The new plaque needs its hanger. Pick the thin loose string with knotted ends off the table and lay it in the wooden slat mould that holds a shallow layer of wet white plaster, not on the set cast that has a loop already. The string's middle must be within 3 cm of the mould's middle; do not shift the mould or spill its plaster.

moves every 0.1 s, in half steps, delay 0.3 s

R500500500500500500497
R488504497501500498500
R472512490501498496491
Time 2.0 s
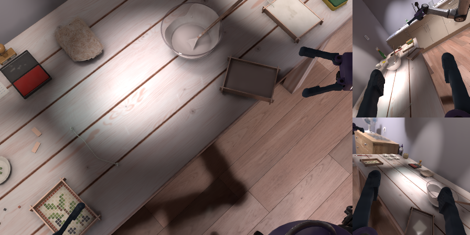C569 R574727362400507504504501600100e647772299 L455731270574507567563529428100e450781185

R449522484500498494500
R427530478499498489492
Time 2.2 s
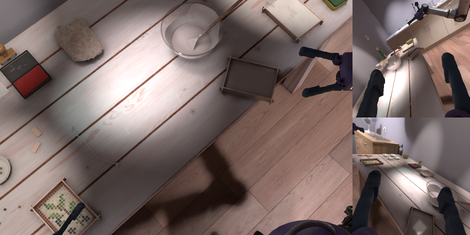C569 R573727362400507504504501600097e647773299 L455731270574507567563529428100e450781185

R414534472499496487500
R409536470502496486493
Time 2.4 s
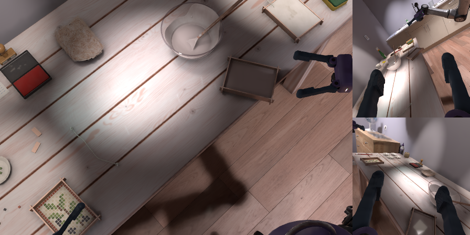C569 R569729360400509503503500600091e647773299 L455731270574507567563529428100e450781185

R407538470502498486500
R405538469501498488493
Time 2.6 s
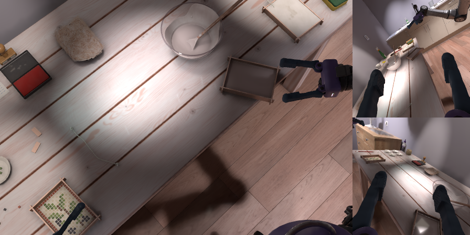C569 R560733357401514502502501600083e647772300 L455731270574507567563529428100e450781185

R407538470501496488500
R407538470500496485493
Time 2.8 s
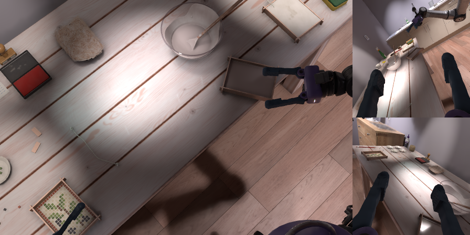C569 R550737354402519500500500600076e647771302 L455731270574507567563529428100e450781185

R407536470500498485500e472478556
R407536470502498486493e453488555
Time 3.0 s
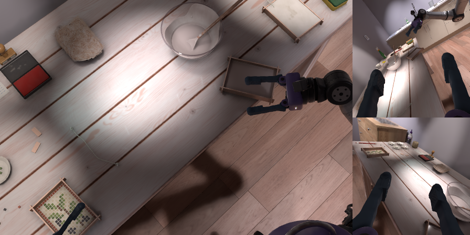C569 R542740351403522500499500600069e646769305 L455731270574507567563529428100e450781185

R407538470502496486500e438500551
R406538472499496487493e422514542
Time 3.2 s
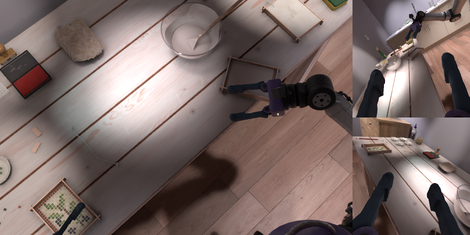C569 R531744347404528498498500600062e644766311 L455731270574507567563529428100e450781185

R406536472499498487500
R407538470502498486492
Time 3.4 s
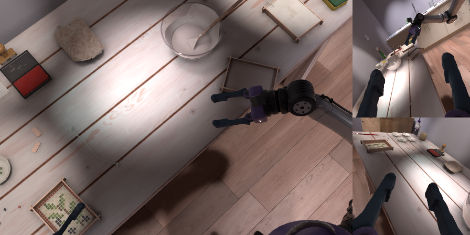C569 R518750343406534497496499600055e639765317 L455731270574507567563529428100e449781185

R407538470502496486500
R405536469500496485493
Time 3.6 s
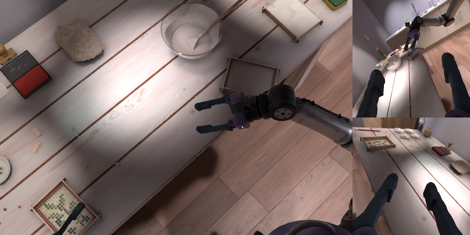C569 R508754339408539495494500600048e631767322 L455731270574507567563529428100e450781185

R404538471500498485500e388530493
R406542472502498486493e378544468
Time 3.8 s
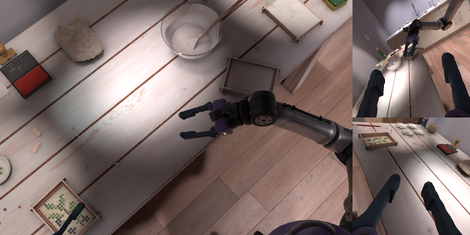C569 R497758336410543494493499600040e620769324 L455731270574507567563529428100e450781185

R409546470502496486500e375546448
R412548471500496485500e380538437
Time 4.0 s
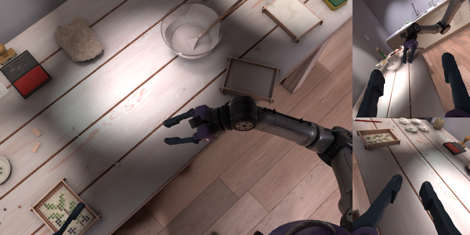C569 R487762332413548493491499600033e608772326 L455731270574507567563529428100e450781185

R420552473499498487500e393530429
R426554475501498490500e417518439
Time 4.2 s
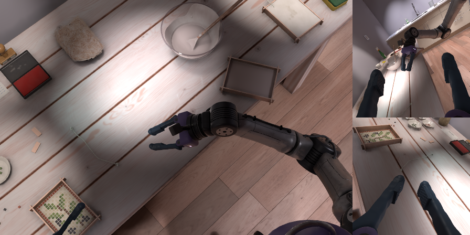C569 R479766330415552492491499600025e595776322 L455731270574507567563529428100e450781185

R434556477502500492500
R439556481502500494500
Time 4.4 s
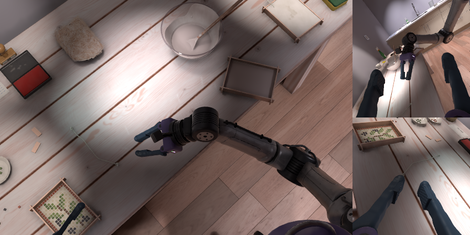C569 R467773326419557490488500599025e582781315 L455731270574507567563529428100e449781185

R450550486499500496500
R463540490499500496500
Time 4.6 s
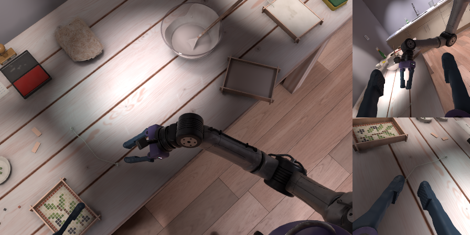C569 R459779323421560490487500599025e572783308 L455731270574507567563529428100e450781185

R479526492
hold
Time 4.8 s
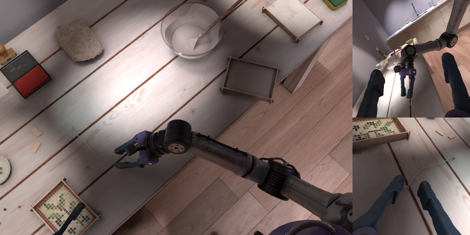C569 R452785321422562490487500599025e567782306 L455731270574507567563529428100e450781185

R500502500
hold
